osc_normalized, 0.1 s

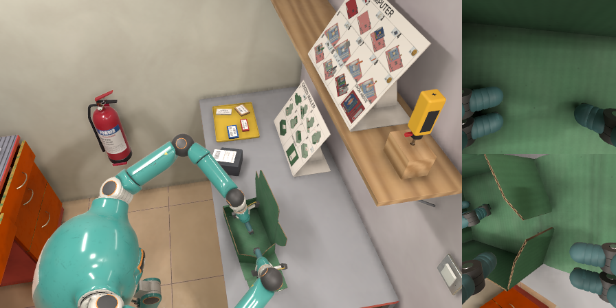R 610 -60 83, -7 63 -77, 9 -77 -64, 60, tips 0 -45 145, 12 31 133, -12 32 133. L 603 166 10, 21 7 -98, 20 -98 -3, 56, tips 0 37 134, 12 -36 136, -12 -36 135. Base. Camera 489 -701 1404, 5 68 -73, 99 -13 -5

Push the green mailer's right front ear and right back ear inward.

[-0.012, 0.013, -0.005, 0.034, 0.008, -0.006, 0.21, 0.000, 0.020, -0.023, 0.000, -0.025, 0.003, 0.000, -0.019, 0.000, 0.000, 0.000, 0.000, 0.000, 0.000, 0.000, 0.07, 0.000, 0.000, 0.000, 0.000, 0.000, 0.000, 0.000, 0.000, 0.000, 0.000, 0.000, 0.000]
